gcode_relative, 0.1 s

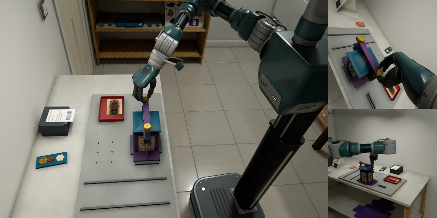R 497 -168 234, -1 1 -100, 89 45 0, 17, tips 13 30 123, 24 62 125, 6 61 125, -10 43 56, -22 42 51. Base. Camera 609 552 916, -18 -68 -71, -98 20 6

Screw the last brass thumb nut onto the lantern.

G91 G1 X0.7 Y-0.5 Z0.0 A-0.2 B0.2 C-10.3 S1.7
